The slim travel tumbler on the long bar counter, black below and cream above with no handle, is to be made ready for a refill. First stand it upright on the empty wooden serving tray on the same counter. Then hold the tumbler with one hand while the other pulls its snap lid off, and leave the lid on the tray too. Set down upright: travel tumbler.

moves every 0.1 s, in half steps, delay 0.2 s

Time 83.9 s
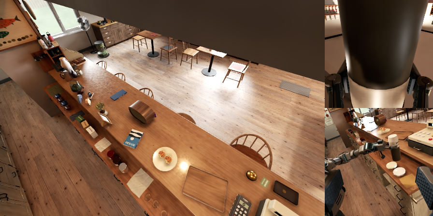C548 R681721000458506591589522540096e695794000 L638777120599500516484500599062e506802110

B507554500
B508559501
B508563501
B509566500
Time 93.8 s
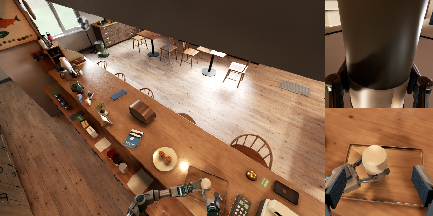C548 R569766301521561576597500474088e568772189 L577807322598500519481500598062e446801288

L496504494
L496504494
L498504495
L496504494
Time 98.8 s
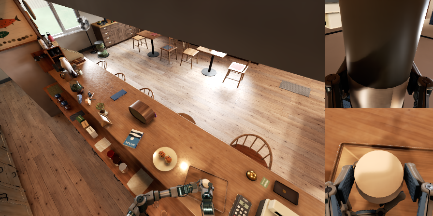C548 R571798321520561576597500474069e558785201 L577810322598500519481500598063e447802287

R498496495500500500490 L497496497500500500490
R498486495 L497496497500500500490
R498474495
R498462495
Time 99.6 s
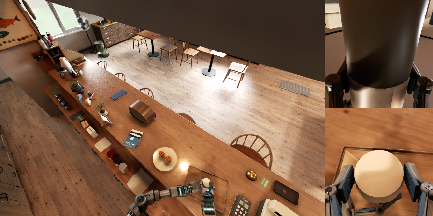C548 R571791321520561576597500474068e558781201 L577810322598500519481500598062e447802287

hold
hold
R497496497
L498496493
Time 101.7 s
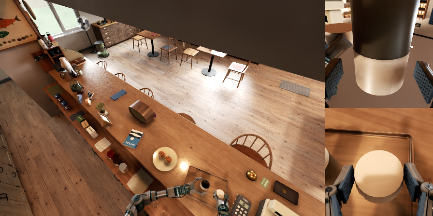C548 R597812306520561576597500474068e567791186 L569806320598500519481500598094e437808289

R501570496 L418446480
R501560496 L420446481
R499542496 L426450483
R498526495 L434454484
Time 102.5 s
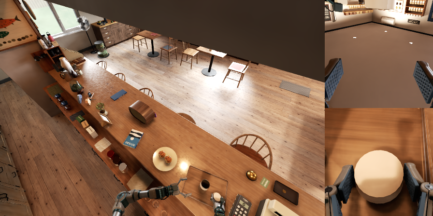C548 R597837305520561576597500474068e563802186 L537786314598500519481500598094e408812294

hold
hold
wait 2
L501498498
hold
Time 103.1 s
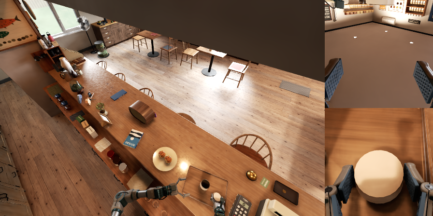C548 R597837305520561576597500474068e563802186 L535785314598500519481500598094e406811294

hold
L499496497
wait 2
R499498497
R499502497
R497504497
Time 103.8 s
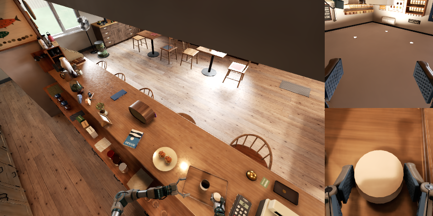C548 R597837305520561576597500474068e563802186 L535785314598500519481500598094e406811294

R497506497
R497506497
R499506497
R499506497
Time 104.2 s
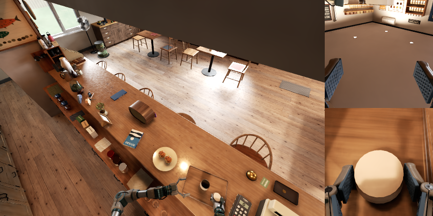C548 R597838305520561576597500474068e563802186 L535785314598500519481500598094e406811295

R499496497
hold
hold
hold
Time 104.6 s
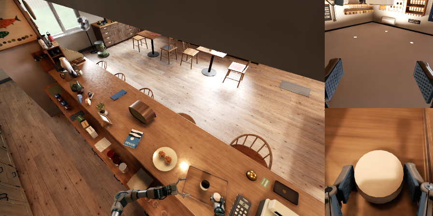C548 R597839305521561576597500474068e562802186 L535785314598500519481500598094e406811295

R498496495
hold
R497496497500500500520
hold
hold
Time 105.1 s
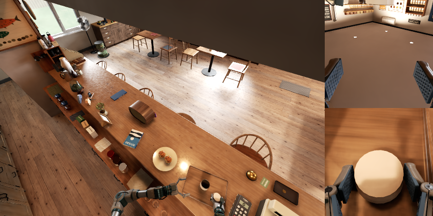C548 R597838305520561576597500474068e562802186 L535785314598500519481500598094e406811294

R499496497
hold
hold
R494474487
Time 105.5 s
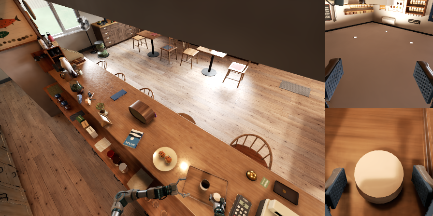C548 R598839305520561576597500474088e562802186 L535785314598500519481500598094e406811294

R491448476
R491428465
R485416457
R482412447
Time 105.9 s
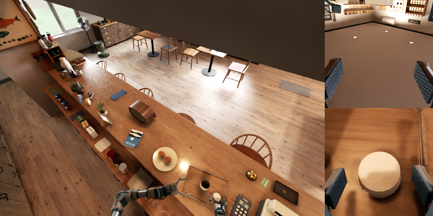C548 R597834303521561576596500474088e565801183 L535785314598500519481500598094e406811295

R482416441
R482420437
R480422436
R481426438
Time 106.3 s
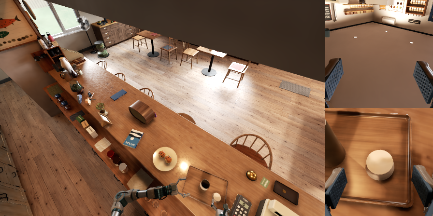C548 R594814291521561576596500473088e571797172 L535785314598500519481500598094e406811295

R483432445
R486450459
R490466473
R494480485
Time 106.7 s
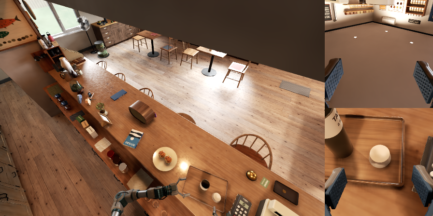C548 R590799279521561577596500473088e576792161 L535785314598500519481500598094e406811295

hold
hold
R498498499
hold
hold
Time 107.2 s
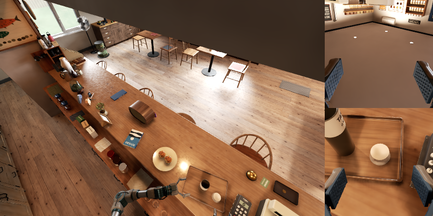C548 R590796276521561576596500474088e577790158 L535785314598500519481500598094e406811295

hold
R496496501
hold
hold
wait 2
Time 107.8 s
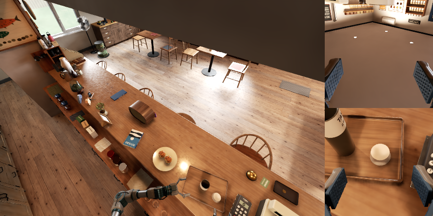C548 R590796276521561576596500474088e577790159 L535785314598500519481500598094e406811295

hold
hold
hold
R499498497
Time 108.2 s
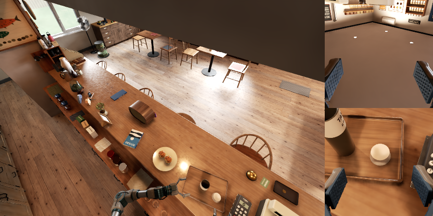C548 R590796276521561576596500474088e577790159 L535785314598500519481500598094e406811295

hold
hold
hold
hold
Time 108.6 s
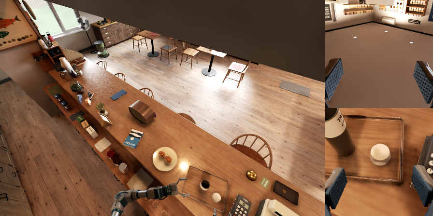C548 R590796276521561576596500474088e577790159 L535785314598500519481500598094e406811295

done
